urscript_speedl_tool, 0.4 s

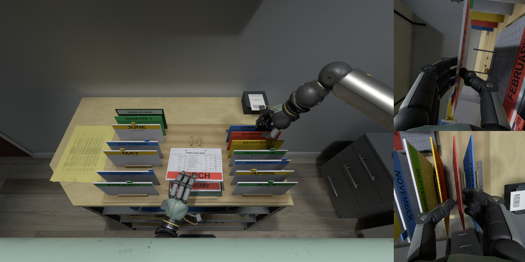R 270 615 433, -29 95 11, 4 -11 99, 17, tips 0 -18 145, 23 16 146, 0 16 146, -23 17 146. L -33 661 251, 34 -12 93, 8 99 9, 0, tips 0 8 144, 23 -7 146, 0 -7 146, -23 -6 146. Base. Head 0 55. Camera 793, 0 82 57, 100 0 0

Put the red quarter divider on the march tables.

speedl(in_tool([-0.001, 0.000, 0.000, 0.00, 0.00, 0.00]), a=5) # right
rq_move(220) # right
set_thumb([0.000, 0.000, 0.000]) # right
set_index([0.000, 0.000, 0.000]) # right
set_middle([0.000, 0.000, 0.000]) # right
set_ring([0.000, 0.000, 0.000]) # right
speedl(in_tool([0.011, 0.023, -0.010, 0.16, -0.08, 0.09]), a=5) # left
rq_move(255) # left
set_thumb([0.000, 0.000, 0.000]) # left
set_index([0.000, 0.000, 0.000]) # left
set_middle([0.000, 0.000, 0.000]) # left
set_ring([0.000, 0.000, 0.000]) # left
set_base([0.000, 0.000, 0.000])
set_head([0.00, 0.00])
